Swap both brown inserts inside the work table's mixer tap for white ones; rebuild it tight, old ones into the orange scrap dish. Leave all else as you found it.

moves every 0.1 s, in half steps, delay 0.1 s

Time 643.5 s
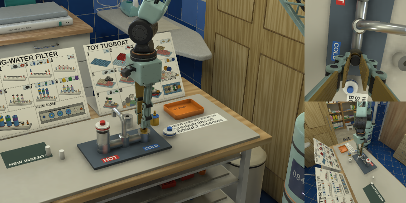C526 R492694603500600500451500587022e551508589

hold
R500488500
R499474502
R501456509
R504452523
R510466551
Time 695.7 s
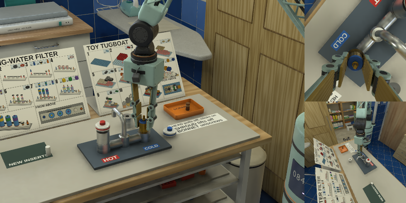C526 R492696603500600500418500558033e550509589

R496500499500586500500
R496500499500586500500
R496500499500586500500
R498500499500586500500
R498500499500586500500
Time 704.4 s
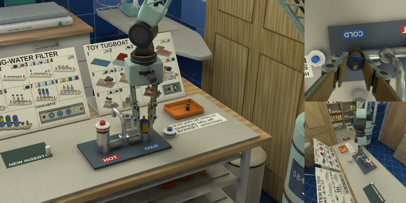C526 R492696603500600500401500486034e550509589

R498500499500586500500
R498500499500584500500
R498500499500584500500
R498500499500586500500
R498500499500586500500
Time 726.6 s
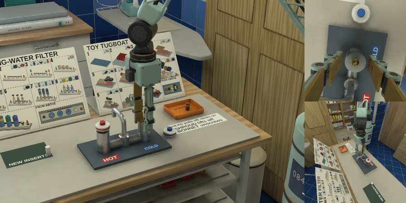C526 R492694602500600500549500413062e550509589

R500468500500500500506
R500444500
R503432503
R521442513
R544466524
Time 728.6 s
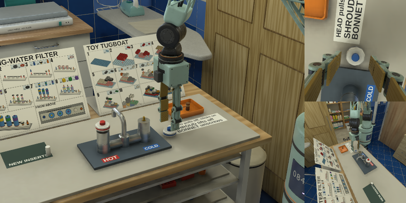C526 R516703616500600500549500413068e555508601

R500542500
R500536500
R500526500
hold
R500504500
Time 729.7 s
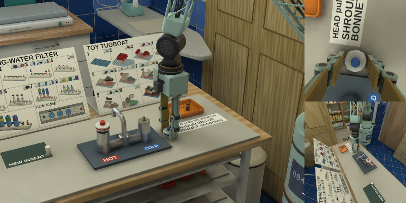C526 R516711616500600500549500413049e549513604

R500500500500500500490
R500500500500500500490
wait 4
R500486500
R500470500
R498444499
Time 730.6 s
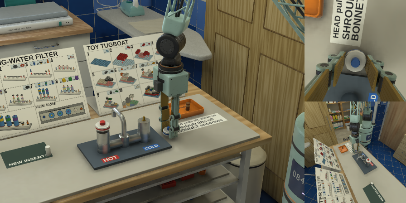C526 R516708616500600500549500413048e551511603

R494424498
R490406494
R481400488500500500500
R463408479
R445422469
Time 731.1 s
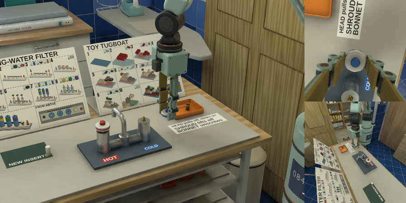C526 R513688614499600500549501413048e564500596

R429452461
R421478455
R427498458
R442508466
R463516479
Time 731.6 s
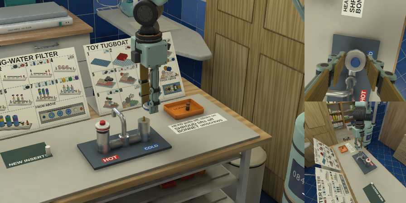C526 R495679604502600501549500413048e562500586

R480518490
R494514498
hold
hold
hold
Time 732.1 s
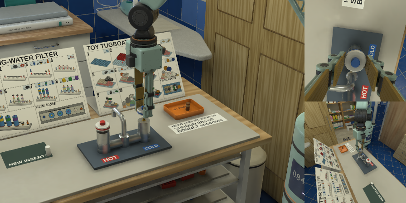C526 R492681603500600500549500413048e560501587

R499506497
R497512497
R496516499
R498514499
R500514500
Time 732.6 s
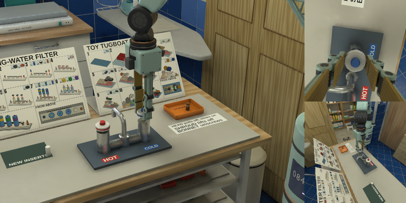C526 R492684603500600500549500413048e558503587

R500514500
R500512500
hold
hold
R498506499500500500519
hold
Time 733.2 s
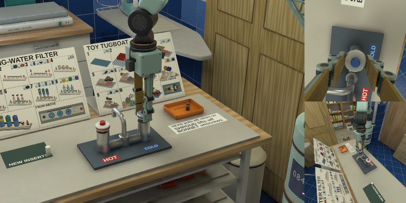C526 R492685603500600500549500413048e557503587

hold
hold
hold
hold
hold
hold
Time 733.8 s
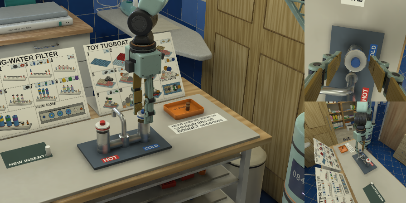C526 R492686602500600500549500413067e556504587

R502486501
R504470501
R504464501
R502470501
R500484500
hold
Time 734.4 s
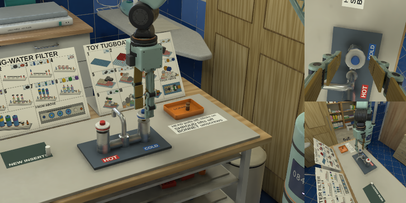C526 R492679603500600500549500413067e562500586

hold
R500500500500500500460
hold
hold
hold
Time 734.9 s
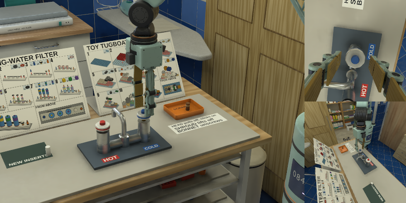C526 R492679603500600500549500413060e562500586

hold
hold
R500502500
R500508500
R500512500
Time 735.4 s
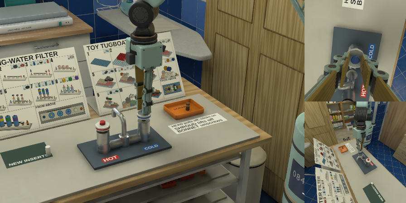C526 R492679603500600500549500413027e561501586

R500516500
R500516500
R500522500
R500526500
hold
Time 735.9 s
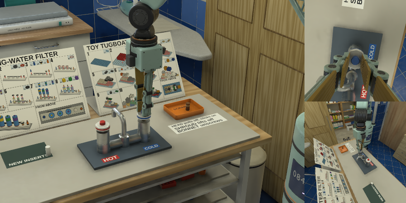C526 R492682603500600500549500413027e560502587

R500502500
hold
hold
hold
hold
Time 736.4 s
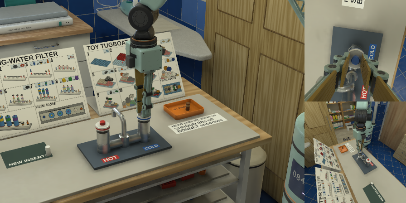C526 R492682603500600500549500413027e559502587

R500486500500500500540
R496472499
R476462486
R451466472
R422476458
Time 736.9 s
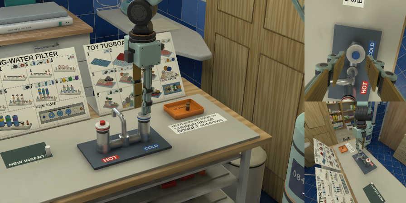C526 R487676600500600500549500413065e561500584

R406484449
R398494444
R402498443
R415504453
R429510461
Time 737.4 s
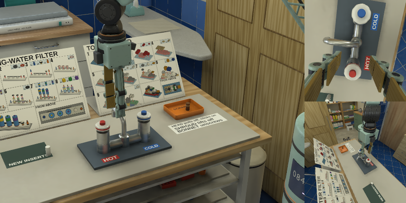C526 R464673587502600501549500413067e549508577

R452514474
R474516485
R491512496
R498506499
hold
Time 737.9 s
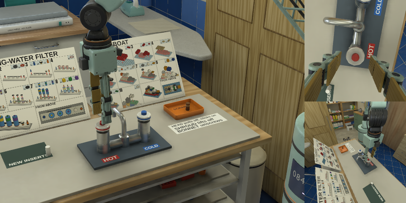C526 R457676583501600500549500413067e544512575

hold
R500514500
R498528499
R497542501
R500542500
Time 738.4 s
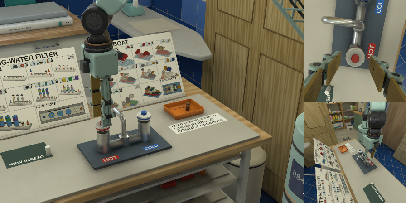C526 R457681583500600500549500413067e541514575

R500534500
R500524500
hold
hold
R500500500
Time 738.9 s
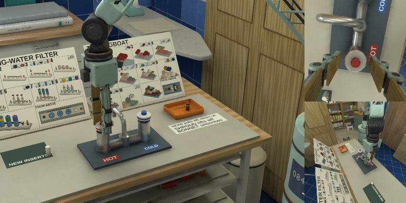C526 R457687583500600500549500413067e539517576

R500500500500502500460
R500502500500502500460
R500500500500500500460
R500500500500500500460
R500500500500500500460
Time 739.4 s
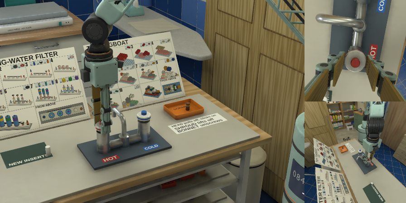C526 R457687583500600500549500413049e538517576

R500500500500500500490
R500500500500500500490
R500500500500500500490
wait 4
R500490500
R500482500
R500470500
R498460499
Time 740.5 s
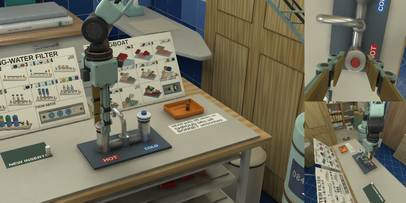C526 R457685583500600500548500412048e540516575

R488458491
R474470479
R451488461
R434508445
R426534438
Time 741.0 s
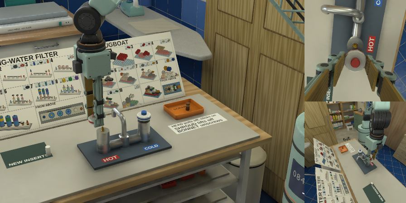C526 R448679576501600500548500412048e537518571

R431556442
R445582454
R463596470
R479598483
R492588493
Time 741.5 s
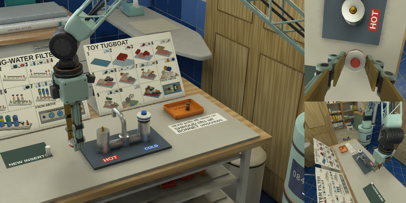C526 R436698566502600501548500412048e522534565

R499568497
R500552500
R499532502
R499522502
R502510501
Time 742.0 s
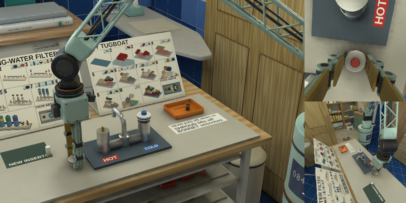C526 R435711565500600500548500412048e517541565

hold
R500502500
hold
R500502500500500500519
hold
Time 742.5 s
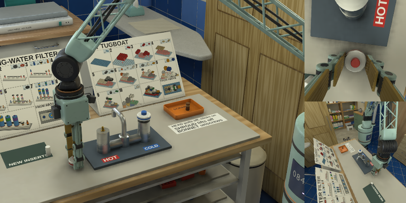C526 R435711565500600500548500412050e517541565

hold
hold
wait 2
R500484500
R500466500500500500494
R502436501
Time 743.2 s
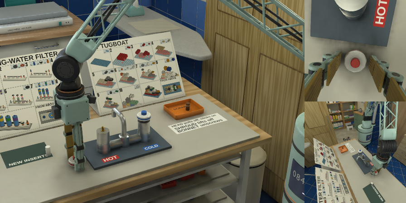C526 R435709565500600500548500412067e518539565

R507416505
R522402520
R540402533
R560418550
R570434556
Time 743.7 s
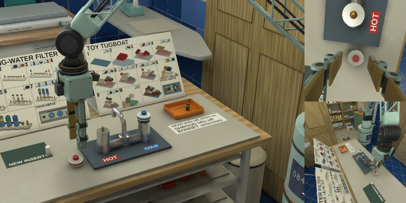C526 R440689569499600500548501413061e529526567

R571458559
R565482554
R547520538
R527552524
R510566508
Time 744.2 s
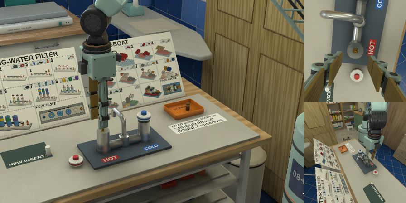C526 R456682583498600499548500412061e540515576

R503560503
R502542501
R500528500
R500512500
hold
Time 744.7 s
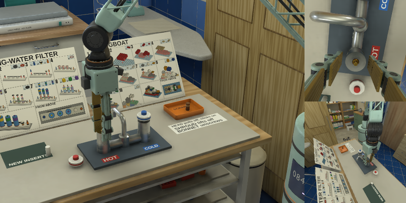C526 R457694583500600500548500412061e535521576

R500500500
R500500500500500500460
R500500500500500500460
R500500500500500500460
hold
R500500500500500500460
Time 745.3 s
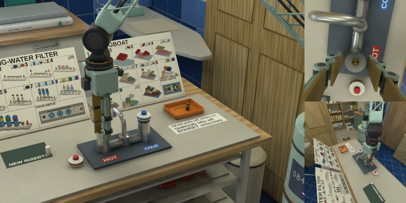C526 R457694583500600500548500412050e535521576

R500500500500500500490
R500500500500500500490
R500500500500500500490
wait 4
R500488500
R500472500
R500444500
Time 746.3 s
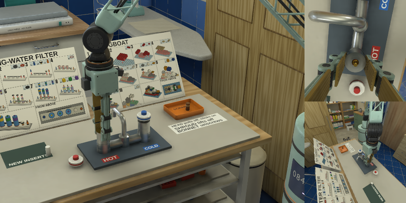C526 R457693583500600500548500412043e536519576

R500424500
R499402504
R494398510
R484416530
R471448551
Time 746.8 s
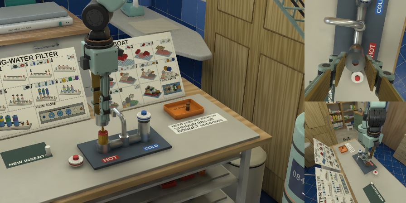C526 R456671585499600500548501413043e547509576

R458496573
R451534586
R450564588
R455580579
R463592565
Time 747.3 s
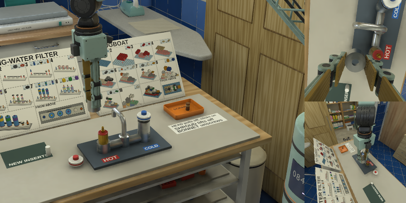C526 R446675603502600499548498413043e536521588

R472604553
R481604536
R489598522
R494578509
R499558504
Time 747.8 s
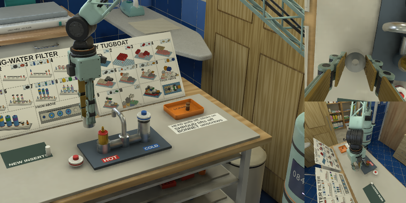C526 R440697613501600499548499412043e525534594

R500538500
R501524498
R501512498
hold
hold
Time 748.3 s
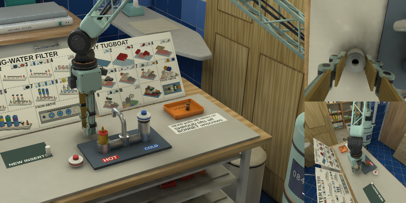C526 R440707614500600500548500413043e522539595

hold
hold
R500502500500500500518
hold
hold
hold
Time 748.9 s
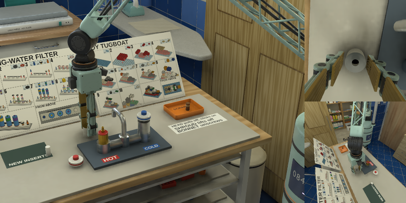C526 R440707614500600500548500412061e522539595

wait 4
R500486500
R500468500500500500488
R501440498
R502418494
R512404481
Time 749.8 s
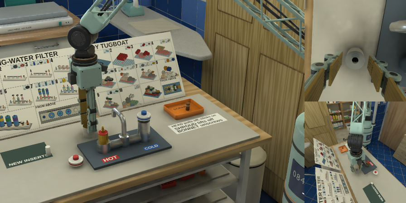C526 R440699613499600500548500412051e526533593

R520404465
R533426440
R543450420
R551480406
R552496407
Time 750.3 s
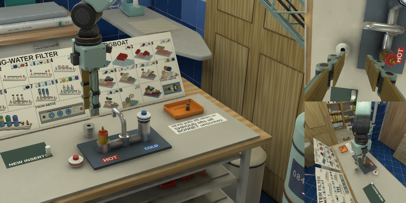C526 R448680600498600501548501412050e538518583

R549512416
R538522433
R523544460
R509560482
R501566496
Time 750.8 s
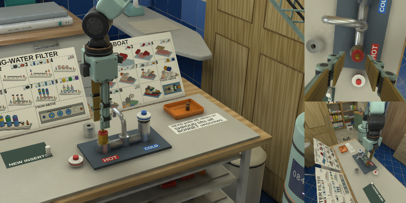C526 R457685583499600501548502412050e538517575

R500556500
R500538500
R502526501
R502512501
hold
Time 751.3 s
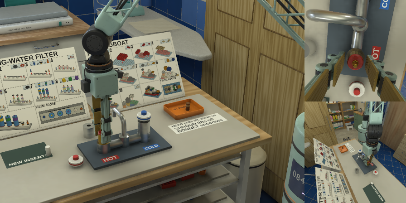C526 R457697583500600500548500412050e533522576

hold
R498500499500500500460
R498500499500500500460
R500500500500500500460
R500500500500500500460
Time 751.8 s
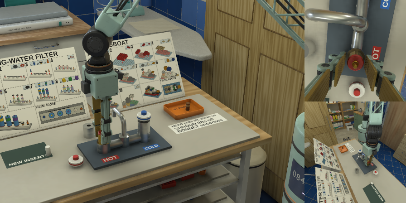C526 R457697583500600500548500412034e533522576

R500500500500500500465
hold
hold
hold
R500498500500484500500
R500496500500466500500
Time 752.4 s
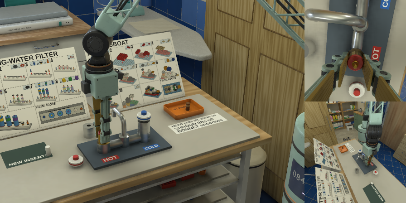C526 R457697583500600500551500414034e533522576

R500496500500440500500
R500494500500422500500
R500494500500412500500
R499494502500412500500
R499494502500412500500
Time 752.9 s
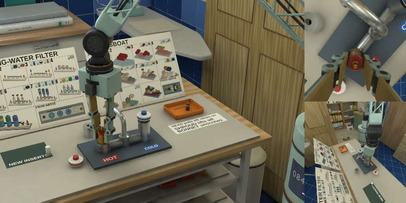C526 R457697583500600500593500463034e533522576

R499494502500412500500
R497494501500414500500
R497494501500414500500
R497494503500412500500
R497494503502412501500
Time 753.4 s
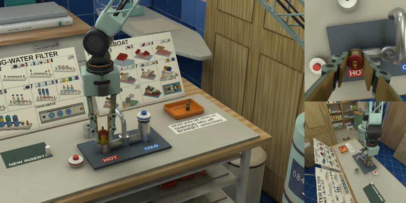C526 R458697583500600499592500539034e533522576

R495494502502414501500
R495494502502414501500
R495494502501412503500
R493496501501412503500
R494496500501412503500
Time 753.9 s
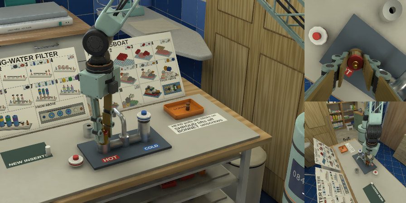C526 R458697583501600500538500593034e533522576

R494496500499414502500
R494496500499414502500
R494496500499414502500
R494496500499412502500
R494496498499412502500
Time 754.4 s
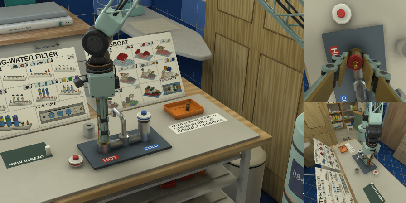C526 R458697583501600500462500593034e533522576

R494496498499412502500
R494496498499414502500
R494496498499414502500
R495496496497412501500
R495496496497412501500
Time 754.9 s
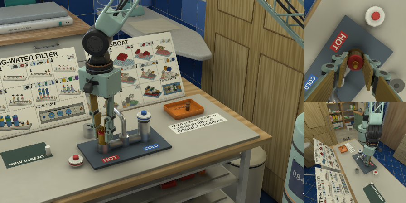C526 R458697584501600501408500539034e533522576

R495496496497414501500
R495496496497414501500
R498496495497412501500
R498496495499412502500
R498496495500414500500
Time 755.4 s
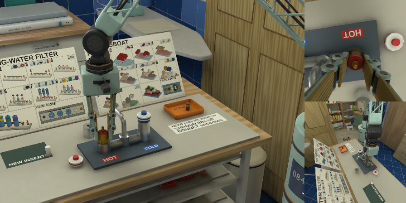C526 R457696584500600501407500463034e533522576

R498496495498414499500
R500496496498412499500
R500496496498412499500
R500496496500418500500
R500496496500448500500
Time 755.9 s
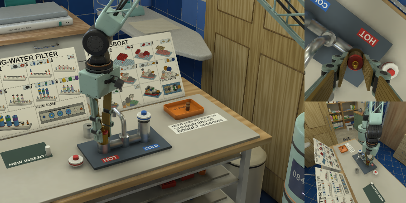C526 R457696584500600500452500412034e533522576

R500496496500480500500
hold
hold
R501496498498500499512
hold
hold
